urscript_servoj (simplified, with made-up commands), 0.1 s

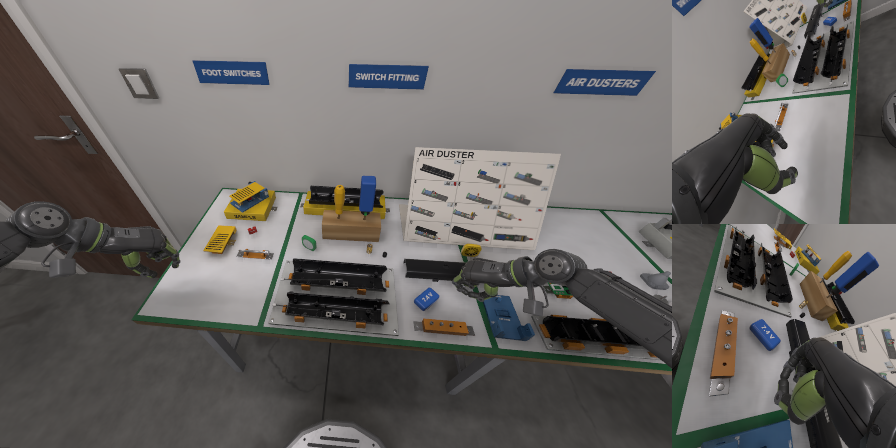R joints 39 63 -55 88 96 -49 -50, 469 -313 36, 1 -1 -100, 54 84 0, 0, tips 18 38 106, 19 50 107, 6 44 68, -10 41 61, -22 40 55. L joints 32 85 -43 91 116 -56 -57, 421 442 141, 0 0 -100, -65 76 0, 18, tips 15 -24 124, 15 -70 125, 6 -43 74, -10 -40 66, -22 -39 60. Torso joints 464. Base. Camera 104 7 636, 71 5 -70, 7 -100 0
right: servoj([0.6789, 1.0922, -0.9661, 1.5385, 1.6842, -0.8516, -0.8728])
right: rq_move(255)
right: set_thumb([0.018, 0.038, 0.106])
right: set_index([0.019, 0.050, 0.107])
right: set_middle([0.006, 0.044, 0.068])
right: set_ring([-0.010, 0.041, 0.061])
right: set_little([-0.022, 0.040, 0.055])
left: servoj([0.5618, 1.4750, -0.7501, 1.5848, 2.0235, -0.9733, -0.9988])
left: rq_move(207)
left: set_thumb([0.015, -0.024, 0.124])
left: set_index([0.015, -0.070, 0.125])
left: set_middle([0.006, -0.043, 0.074])
left: set_ring([-0.010, -0.040, 0.066])
left: set_little([-0.022, -0.039, 0.060])
set_torso([0.464])
set_base([0.000, 0.000, 0.0000])

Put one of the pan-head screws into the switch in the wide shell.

right: servoj([0.6847, 1.0991, -0.9636, 1.5503, 1.6827, -0.8584, -0.8617])
right: rq_move(254)
right: set_thumb([0.018, 0.039, 0.106])
right: set_index([0.020, 0.049, 0.106])
right: set_little([-0.021, 0.040, 0.055])
left: set_thumb([0.015, -0.023, 0.124])
set_base([0.000, 0.000, 0.0001])
